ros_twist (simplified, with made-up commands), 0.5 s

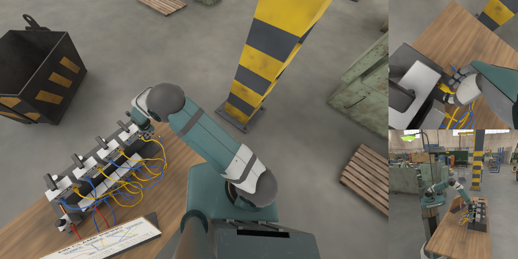R 347 501 1010, -37 50 -78, 57 -54 -62, 28, tips 15 25 124, 22 68 125, 5 68 125. Base. Head 3 63. Camera 4 176 1812, 45 2 -89, 5 -100 0

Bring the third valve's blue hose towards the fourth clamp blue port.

twist: {linear: {x: -0.003, y: 0.013, z: -0.021}, angular: {x: 0.00, y: 0.00, z: 0.01}}
gripper: {position: 0.028}
thumb: {thumb_x: 0.000, thumb_y: 0.000, thumb_z: 0.000}
index: {index_x: 0.000, index_y: 0.000, index_z: 0.000}
middle: {middle_x: 0.000, middle_y: 0.000, middle_z: 0.000}
cmd_vel: {linear: {x: 0.000, y: 0.000}, angular: {z: 0.000}}
head: {pan: 0.00, tilt: 0.00}
